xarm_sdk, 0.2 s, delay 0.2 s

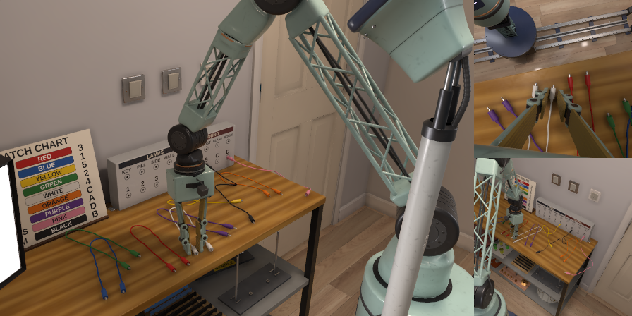R 576 279 26, -11 4 -99, 35 94 0, 25. Camera -284 1011 849, 62 -66 -43, -71 -70 4
arm.set_servo_cartesian([576.1, 279.4, 25.6, 180.0, -6.9, 159.6])
arm.set_gripper_position(122)

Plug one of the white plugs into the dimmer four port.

arm.set_servo_cartesian([576.1, 279.5, 25.0, 180.0, -7.0, 159.6])
arm.set_gripper_position(2)
